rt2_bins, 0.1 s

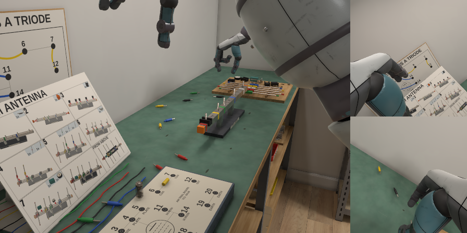R 723 -312 175, 4 0 -100, 100 -1 4, 27, tips 21 25 153, 22 91 154, 9 54 93. L 625 548 453, 42 -7 -91, -89 16 -42, 119, tips 21 14 152, 30 -130 154, 6 -130 154. Base. Camera 286 1056 498, 42 -83 -37, -89 -45 0

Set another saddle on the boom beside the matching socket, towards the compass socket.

0 131 110 128 128 128 128 196 128 128 128 128 128 128 128 128 128 128 128 128 128 128 128 0 128 128 128 128 128 128 128 128 128 128 128 128
